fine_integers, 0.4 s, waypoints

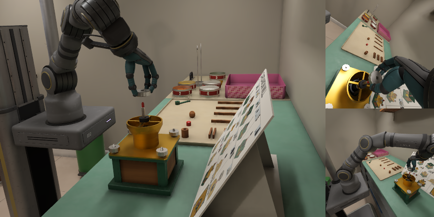R 462 -226 1047, 1 0 -100, 45 89 1, 34, tips 12 16 104, 21 62 106, 5 63 106. Base. Camera 710 -876 1203, -28 92 -29, 96 27 -6
46237,-22602,104675,7303,30512,69,3364,1212,1622,10435,2068,6207,10562,482,6284,10554,0,0,0

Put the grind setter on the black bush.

46217,-22732,103566,7277,30364,335,1911,1313,2640,10252,2001,5639,10468,470,5713,10424,-8,9,4
